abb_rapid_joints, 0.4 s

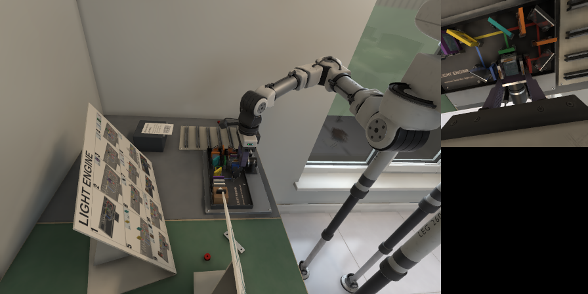R joints 76 95 -98 127 89 -80 35, 615 -84 857, 1 0 -100, 27 -96 0, 45. Torso joints 628. Base. Camera 636 575 1389, 8 -80 -60, -98 -17 10
MoveAbsJ [75.6,95.4,-97.5,127.2,89.4,-80.4,35.5], vmax, fine, tool0;
g_MoveTo 45.4;
Set_torso [628.4];
Set_base [0.0,0.0,0.0];

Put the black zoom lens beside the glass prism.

MoveAbsJ [75.5,95.2,-97.9,127.0,89.5,-80.4,35.4], vmax, fine, tool0;
g_MoveTo 60.4;
Set_base [0.2,-0.2,0.0];
